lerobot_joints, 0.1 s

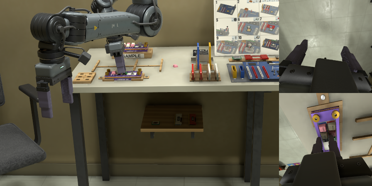R joints 44 18 -93 81 -70 -34 133, 295 -69 43, -13 -4 -99, 28 -96 0, 21. L joints 0 2 70 101 5 -103 -75, 166 627 169, 0 0 -100, 0 -100 0, 94. Torso joints 585. Base. Camera -470 1595 616, 36 -87 -35, -93 -37 -5
{"right_j1.pos": 44.5, "right_j2.pos": 17.7, "right_j3.pos": -93.1, "right_j4.pos": 81.4, "right_j5.pos": -70.4, "right_j6.pos": -34.4, "right_j7.pos": 133.3, "right_grip.pos": 22, "left_j1.pos": -0.5, "left_j2.pos": 2.1, "left_j3.pos": 69.8, "left_j4.pos": 100.7, "left_j5.pos": 5.3, "left_j6.pos": -102.6, "left_j7.pos": -74.9, "left_grip.pos": 100, "t1.pos": 584.8, "forward.pos": 0.0, "left.pos": 0.0, "turn_left.pos": 0.0}

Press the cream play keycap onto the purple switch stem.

{"right_j1.pos": 44.7, "right_j2.pos": 18.0, "right_j3.pos": -92.8, "right_j4.pos": 82.6, "right_j5.pos": -71.3, "right_j6.pos": -34.5, "right_j7.pos": 134.2, "right_grip.pos": 33, "left_j1.pos": -0.5, "left_j2.pos": 2.1, "left_j3.pos": 69.8, "left_j4.pos": 100.7, "left_j5.pos": 5.3, "left_j6.pos": -102.6, "left_j7.pos": -74.9, "left_grip.pos": 100, "t1.pos": 584.8, "forward.pos": -0.1, "left.pos": 0.0, "turn_left.pos": 0.0}
